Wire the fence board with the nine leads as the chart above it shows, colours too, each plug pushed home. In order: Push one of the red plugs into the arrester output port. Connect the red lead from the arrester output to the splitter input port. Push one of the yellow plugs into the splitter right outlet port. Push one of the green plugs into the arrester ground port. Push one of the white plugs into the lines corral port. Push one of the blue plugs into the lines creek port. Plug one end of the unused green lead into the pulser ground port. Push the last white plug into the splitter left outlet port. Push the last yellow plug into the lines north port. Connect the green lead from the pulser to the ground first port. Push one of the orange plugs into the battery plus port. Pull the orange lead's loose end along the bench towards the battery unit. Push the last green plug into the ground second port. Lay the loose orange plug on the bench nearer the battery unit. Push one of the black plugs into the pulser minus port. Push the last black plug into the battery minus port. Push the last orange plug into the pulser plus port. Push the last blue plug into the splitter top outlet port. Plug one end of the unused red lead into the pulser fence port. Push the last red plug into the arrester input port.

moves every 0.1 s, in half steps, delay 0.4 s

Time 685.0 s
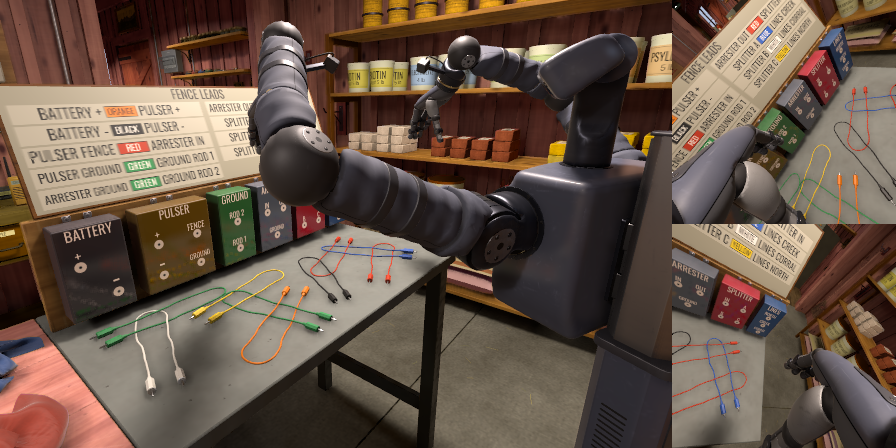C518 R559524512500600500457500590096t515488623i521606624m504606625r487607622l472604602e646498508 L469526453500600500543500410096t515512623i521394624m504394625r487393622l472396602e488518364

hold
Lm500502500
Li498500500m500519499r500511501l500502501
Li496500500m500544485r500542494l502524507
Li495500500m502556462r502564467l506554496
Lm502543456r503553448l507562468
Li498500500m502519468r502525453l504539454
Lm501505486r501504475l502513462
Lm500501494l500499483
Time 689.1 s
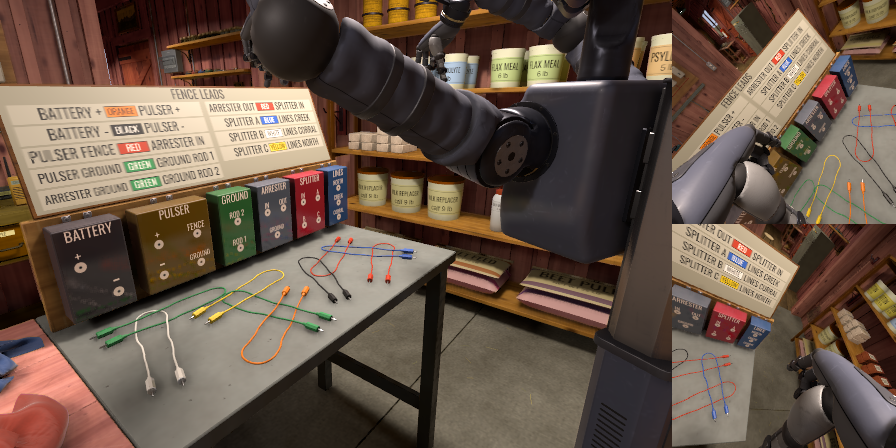C518 R559487512500600500457500590072t515488623i516605624m506544574r490540566l479539560e645464508 L468489453500600500543500410072t515512623i516395624m506456574r490460566l479461560e489483364

R500466500e500462502 L500466500e498466500
R500472500e501464504 L500472500e495472497
R500484500e501476504 L500484500e496482497
L502494500
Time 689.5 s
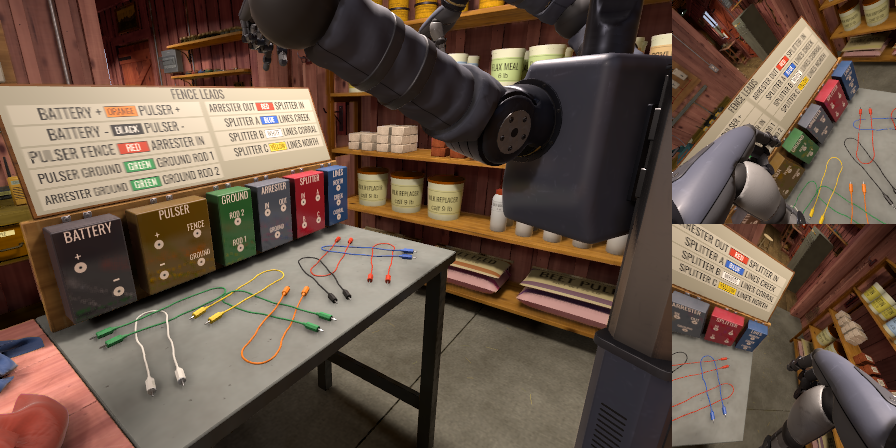C518 R559479512500600500457500590072t515488623i516605624m506544574r490540566l479539560e645455508 L468481454500600500543500410072t515512623i516395624m506456574r490460566l479461560e489474364

hold
L500498500
hold
hold
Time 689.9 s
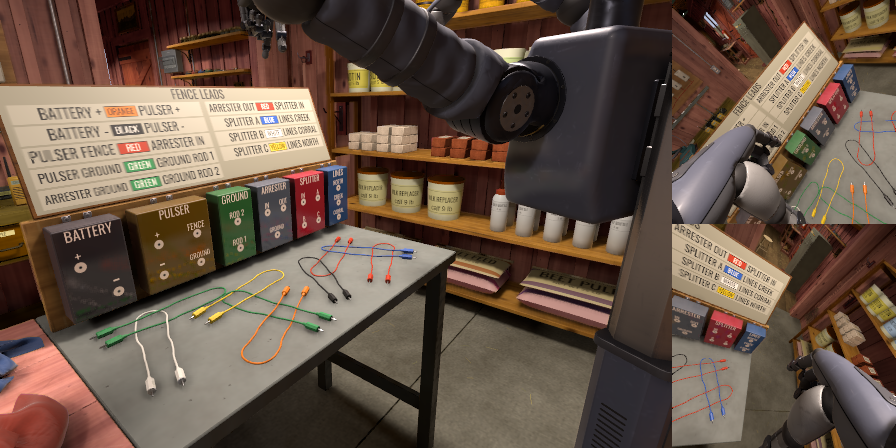C518 R559474512500600500457500590072t515488623i516605624m506544574r490540566l479539560e645448508 L468476454500600500543500410072t515512623i516395624m506456574r490460566l479461560e488468364

hold
Le507490495
Le514480491
R502500500t500502501i500498501 L500498500t500498501i500502501e519478490
R516514503494504499500t500510501i499490501 L479502502504500509500t500490501i499510501e508494491
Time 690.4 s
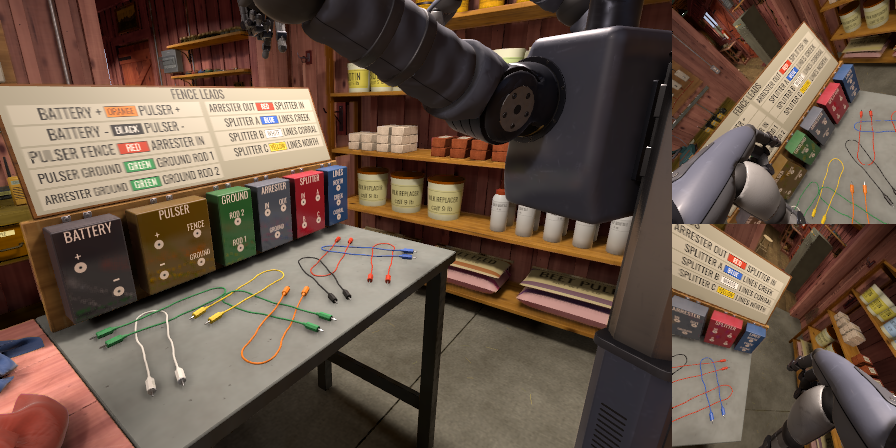C518 R559474512500600500457500590072t515488623i516605624m506544574r490540566l479539560e646448508 L468476454500600500543500410072t515512623i516395624m506456574r490460566l479461560e488468364

R529534506488510498500t500512501i499489501 L453506502508498522500t500488501i499511501
R544558513482518498500t500514501i500487500 L438508503506498528500t500486501i500513500
R557578518476524497500i500487490 L434510504506500530500i500513490
R571592521470528498500i500487485 L436508505506502530500i500513485
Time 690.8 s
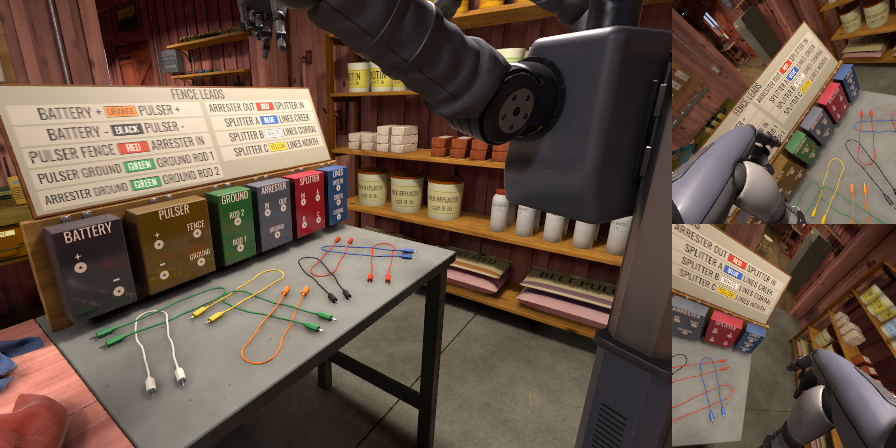C518 R559475512500600500457500590070t515489623i516604624m506544574r490540566l479539560e646448508 L468476454499600500543501410071t515512623i516396624m506456574r490460566l479461560e490465362

R579600521467530499500t500500497i501489484 L440506504506502532500t500500497i501511484
R584602520465530501500t500504494i501491491 L441504500503502533500t500496494i501509491
R584602520465532501500t501510486i502490496e585566522 L443504498501502533500t501490486i502510496
R581604521467532503500t500511483i501492499e589568513 L443504500501504535500t500489483i501508499
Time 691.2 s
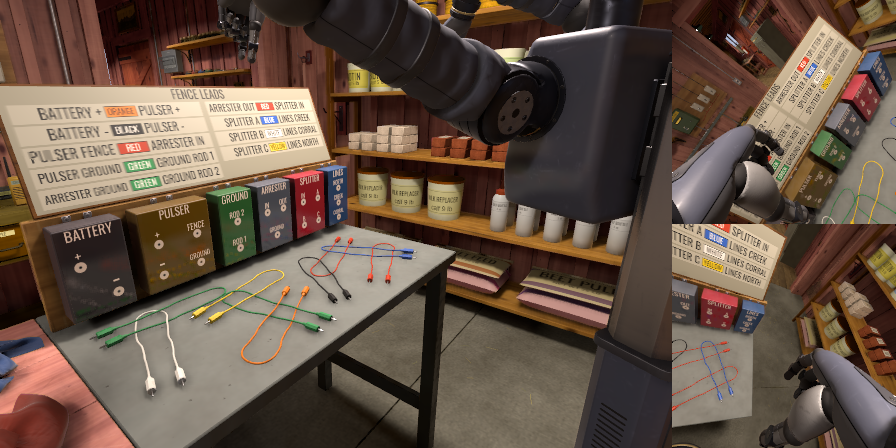C518 R570489514501599484471515594045t515504626i515585621m506544574r490540566l479539560e653454514 L453478454479598506542514410045t515496626i515415621m506456574r490460566l479461560e489469361

R579604521468532506500t500510487e593574505 L443506500498504536500t500490487
R579604521468534508500t500509493e597576494 L447504501496506538500t500491493
R582604519468534508500t501507499i500499500e598574482 L451502502496506538500t501493499i500501500
R584604520467534509500t500506499i501493498m500500498r500501498l500500498e598572470 L454500503496508540500t500494499i501507498m500500498r500499498l500500498
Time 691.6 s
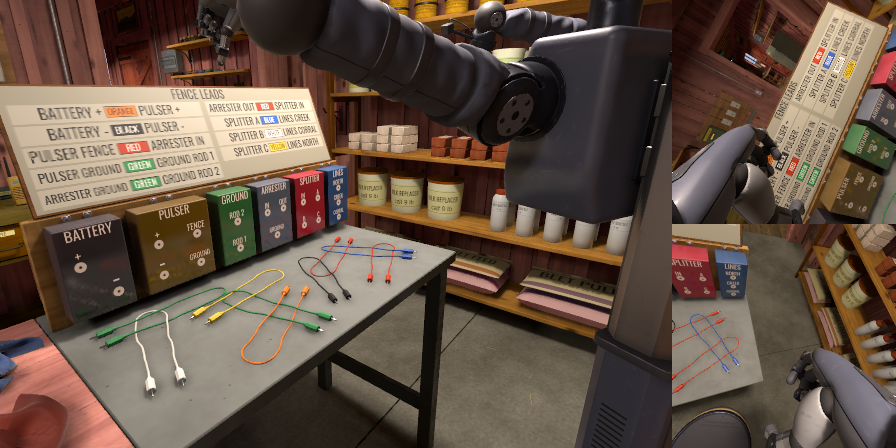C518 R587511518493591460493539592031t516512616i517572608m506544574r490540566l479539560e670468521 L439479455456590508535525410031t516488616i517428608m506456574r490460566l479461560e486476360

R582602519469534512500t501502500i500500501m501500500r500501500l500500499 L458500505493510542500t501498500i500500501m501500500r500499500l500500499
R580602519471536512500t501502500i500501501m500500501 L463500509491510543500t501498500i500499501m500500501
R580604519473536513500m500500501r500500501l500500501 L467500511489510543500m500500501r500500501l500500501
R576596518474532515500t500501500 L474500515487512544500t500499500
